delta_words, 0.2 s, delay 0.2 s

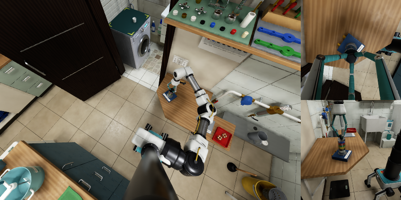R 232 1003 509, 0 100 0, -75 0 -66, 24, tips 0 -17 197, 18 8 198, -13 12 198. Base. Camera 1964, 0 93 36, 100 0 0

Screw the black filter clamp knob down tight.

R right 0 tipaway 0 close 20t500509497i484494495m512490495 B500500500
